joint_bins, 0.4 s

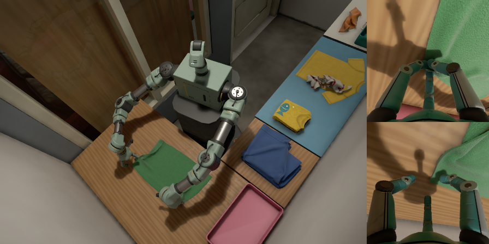R joints 62 39 -60 82 102 -115 9, 575 -293 838, 7 0 -100, 43 90 3, 57, tips 0 -37 147, 31 18 147, -32 18 147. L joints 82 7 -107 38 -106 86 -129, 651 116 806, 0 0 -100, -72 -70 0, 1, tips 0 7 145, 2 -4 145, -14 -3 146. Torso joints 359. Base. Camera 674 439 2204, -32 -35 -88, -50 85 -16

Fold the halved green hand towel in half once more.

129 116 125 122 113 133 179 102 128 128 128 128 128 128 128 128 128 128 128 128 128 128 128 128 56 128 128 128 128 128 128 128 128 128 129 128 128 128
